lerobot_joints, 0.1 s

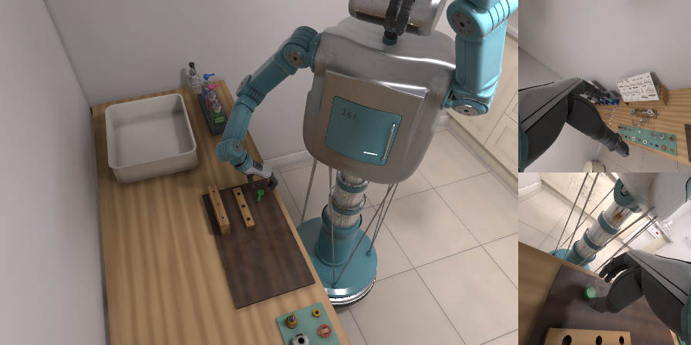R joints -9 39 -8 108 72 -93 -99, 227 -277 68, 0 0 -100, -43 90 0, 44, tips 15 17 124, 24 76 125, 6 76 125. L joints 153 -9 -61 18 68 -110 26, 415 60 867, 19 0 -98, -98 0 -19, 96, tips 15 12 123, 21 -106 124, 4 -106 125. Torso joints 435. Base. Camera 1007 134 1133, -59 -31 -75, -47 88 0
{"right_j1.pos": -9.4, "right_j2.pos": 39.3, "right_j3.pos": -7.5, "right_j4.pos": 107.8, "right_j5.pos": 72.3, "right_j6.pos": -93.1, "right_j7.pos": -98.5, "right_grip.pos": 46, "right_thumb_x.pos": 14.8, "right_thumb_y.pos": 17.3, "right_thumb_z.pos": 124.3, "right_index_x.pos": 24.1, "right_index_y.pos": 76.4, "right_index_z.pos": 125.5, "right_middle_x.pos": 6.4, "right_middle_y.pos": 76.3, "right_middle_z.pos": 125.0, "left_j1.pos": 152.8, "left_j2.pos": -8.8, "left_j3.pos": -61.1, "left_j4.pos": 18.4, "left_j5.pos": 67.9, "left_j6.pos": -110.0, "left_j7.pos": 26.5, "left_grip.pos": 100, "left_thumb_x.pos": 15.2, "left_thumb_y.pos": 12.0, "left_thumb_z.pos": 123.1, "left_index_x.pos": 21.2, "left_index_y.pos": -105.7, "left_index_z.pos": 124.2, "left_middle_x.pos": 4.1, "left_middle_y.pos": -106.2, "left_middle_z.pos": 125.3, "t1.pos": 435.0, "forward.pos": 0.0, "left.pos": 0.0, "turn_left.pos": 0.0}

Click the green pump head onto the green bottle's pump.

{"right_j1.pos": -8.9, "right_j2.pos": 38.0, "right_j3.pos": -8.8, "right_j4.pos": 103.9, "right_j5.pos": 70.7, "right_j6.pos": -91.6, "right_j7.pos": -101.4, "right_grip.pos": 36, "right_thumb_x.pos": 14.8, "right_thumb_y.pos": 22.5, "right_thumb_z.pos": 124.3, "right_index_x.pos": 24.1, "right_index_y.pos": 71.2, "right_index_z.pos": 125.5, "right_middle_x.pos": 6.4, "right_middle_y.pos": 71.3, "right_middle_z.pos": 125.0, "left_j1.pos": 152.8, "left_j2.pos": -8.7, "left_j3.pos": -61.1, "left_j4.pos": 18.8, "left_j5.pos": 68.0, "left_j6.pos": -110.0, "left_j7.pos": 26.7, "left_grip.pos": 100, "left_thumb_x.pos": 15.2, "left_thumb_y.pos": 12.0, "left_thumb_z.pos": 123.1, "left_index_x.pos": 21.2, "left_index_y.pos": -105.7, "left_index_z.pos": 124.2, "left_middle_x.pos": 4.1, "left_middle_y.pos": -106.2, "left_middle_z.pos": 125.3, "t1.pos": 435.1, "forward.pos": 0.0, "left.pos": 0.0, "turn_left.pos": 0.0}
